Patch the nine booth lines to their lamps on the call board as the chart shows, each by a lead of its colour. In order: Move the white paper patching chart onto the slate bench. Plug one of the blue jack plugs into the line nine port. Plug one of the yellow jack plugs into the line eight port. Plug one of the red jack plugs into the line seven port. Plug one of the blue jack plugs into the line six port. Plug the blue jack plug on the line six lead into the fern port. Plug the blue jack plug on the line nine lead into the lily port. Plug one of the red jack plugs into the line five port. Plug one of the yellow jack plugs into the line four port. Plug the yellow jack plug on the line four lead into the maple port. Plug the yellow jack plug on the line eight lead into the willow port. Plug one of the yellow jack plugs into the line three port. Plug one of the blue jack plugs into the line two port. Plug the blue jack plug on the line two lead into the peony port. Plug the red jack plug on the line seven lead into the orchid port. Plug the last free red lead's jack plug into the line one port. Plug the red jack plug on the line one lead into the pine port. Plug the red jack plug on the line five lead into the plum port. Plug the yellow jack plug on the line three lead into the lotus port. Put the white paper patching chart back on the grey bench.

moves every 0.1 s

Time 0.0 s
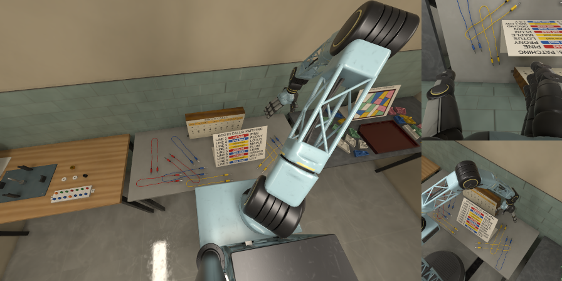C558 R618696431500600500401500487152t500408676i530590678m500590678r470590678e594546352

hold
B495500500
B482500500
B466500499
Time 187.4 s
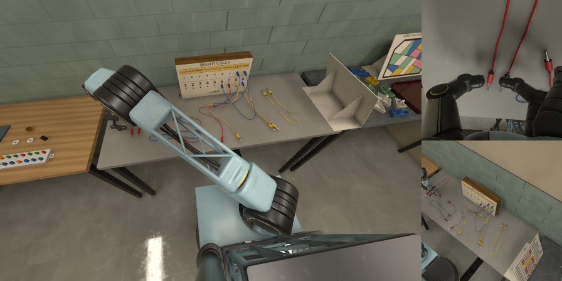C558 R373685390509599496593493537027t500474658i530624657m500524660r470625657e446567324

hold
hold
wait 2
R501499501
hold
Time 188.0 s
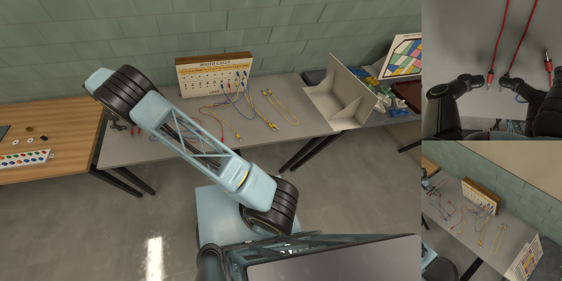C558 R373685390509600496593493537027t500474658i530624657m500524660r470625657e446567324

hold
hold
R500504497
R500508495
R500512494
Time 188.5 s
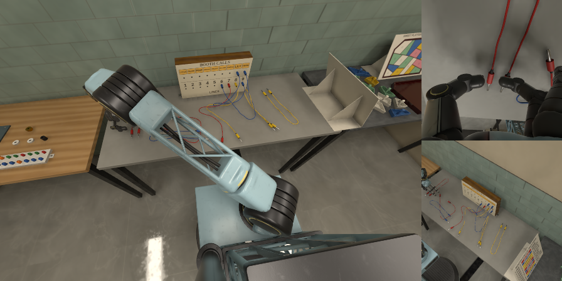C558 R373686389509600496593493537027t500474658i530624657m500524660r470625657e445567323

R500513495500499500500
R500515497
R500515499
R499510500
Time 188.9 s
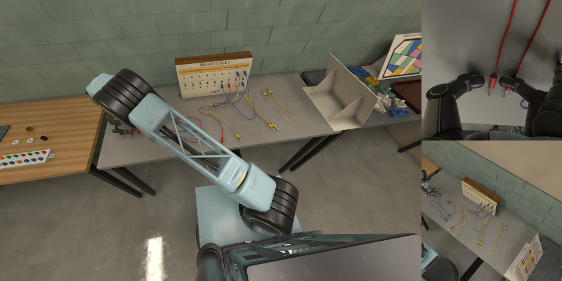C558 R373692388509599496592493538027t500474658i530624657m500524660r470625657e444570324

R497504499
R497502499
R497503499
hold
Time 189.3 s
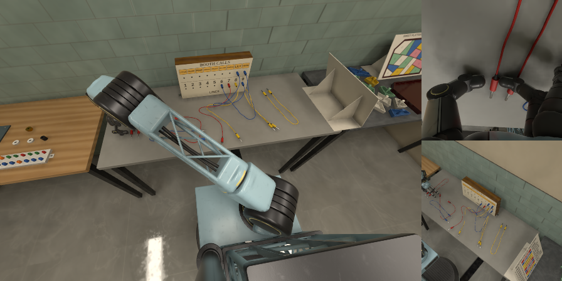C558 R372694388509600496592493538025t500475657i530624657m500524660r470625657e443571324

hold
Rt500498501
Rt500497501
Rt500498501m500498500
R501500502t500502501m500495500
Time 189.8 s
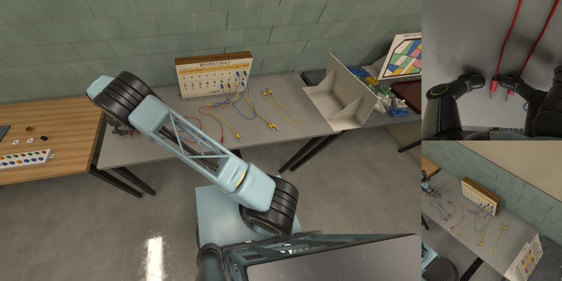C558 R372694388509600496592493538024t500476657i530624657m500523660r470625657e443571324

R502500503t500503501
R502501503t500504501m500495500
R501503501m500495500
Rt500503501m500495500
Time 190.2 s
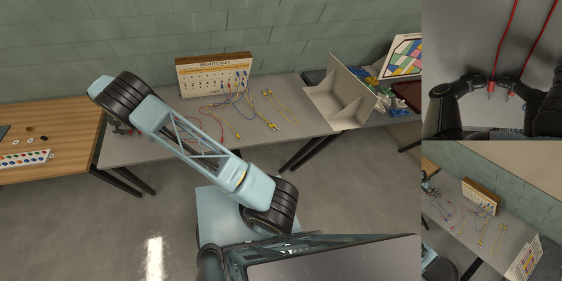C558 R372694388509600496592493538015t500479657i530624657m500517660r470625657e443572324

R501503500m500495500
Rt500503501m500495500
Rt500498501m500499500
Rt500503499i500497503m500493496r500497503
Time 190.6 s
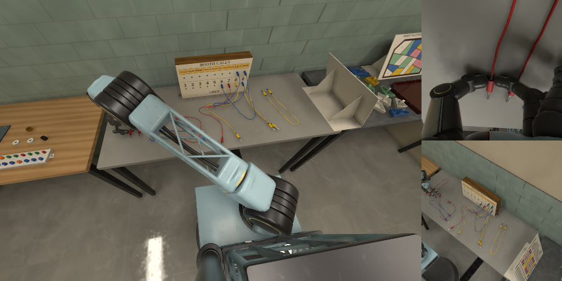C558 R372694388509600496592494538011t500480657i530624657m500515661r470625657e443571324

Rt500507496i500495505m500486491r500493506
R501500500t500511494i500493506m500481488
R501496501i500492506r500492506
R501492501t500512495i500492506m500482490r500492506
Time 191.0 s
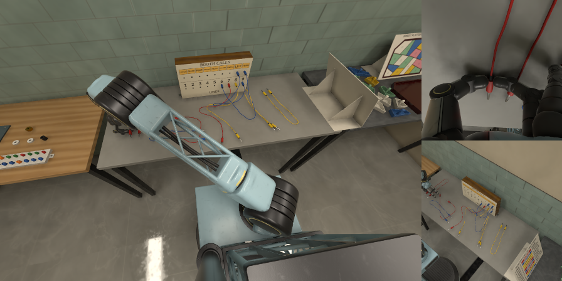C558 R372693388509600496592493538007t500481656i530616664m500512659r470617664e444571324

R500489500i500492506r500492506
R500486499i500492505r500492505
R500483500i500492505m500481489r500492505
R500481500t500511494i500492505r500492505
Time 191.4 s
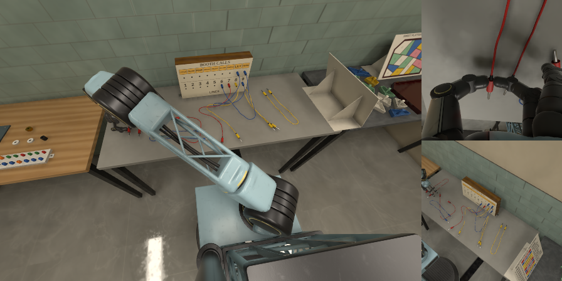C558 R372687388509600496592493538007t500482657i530607670m500512659r470607670e445568323

R500483500i500492505r500492505
R500490500i500492505r500492504
hold
hold
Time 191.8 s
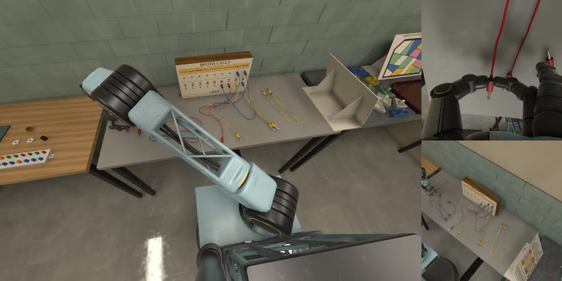C558 R372684388509600496592493538007t500482657i530599675m500512659r470598675e446566323

Rr500496502
R501498500
R504491503500496500500
R508484507500491501500
R516479514499483503500
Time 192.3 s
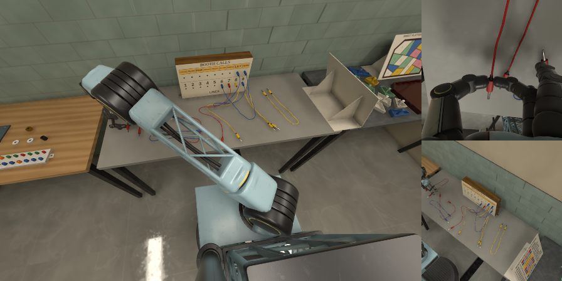C558 R374680390509600497590493543007t500482657i530598675m500512659r470595677e447564323

R524478521498474503500
R530474527497468504500
R533472529496465504500
R534470531496463503500
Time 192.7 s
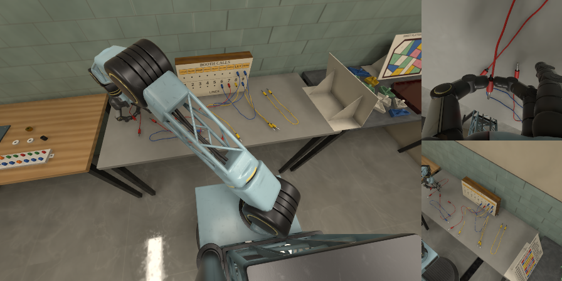C558 R385670400505600496564500577007t500482657i530598675m500512659r470595677e459554330

R534471531495463503500
R532478529495465502500
R531489528495466502500
R528506526495466501500
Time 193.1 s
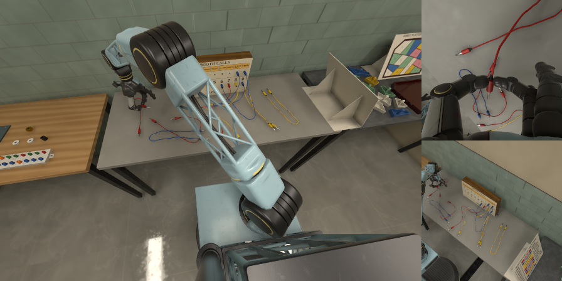C558 R398661412504600493517506598007t500482657i530598675m500512659r470595677e471551341

R528520525495467500500
R535526527497472499500
R544522529498478500500
R553510530498485500500e529498521
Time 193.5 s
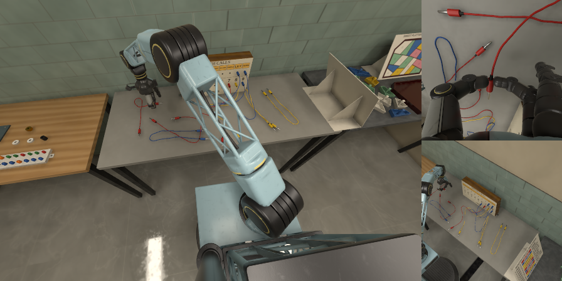C558 R413670423508599490476511596007t500482657i530598675m500512659r470595677e478555351

R556497528499490500500e533490516
R552482521499490500500
R546469512499487500500
R539458503498480499500
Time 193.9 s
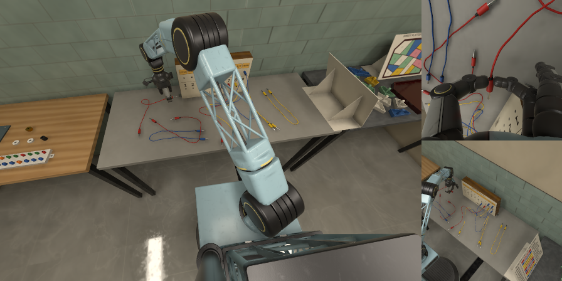C558 R434664432509599490460513591007t500482657i530598675m500512659r470595677e492549355

R536454497497474498500
R538464495497472497500
R545479498497472497500
R554495504497471497500
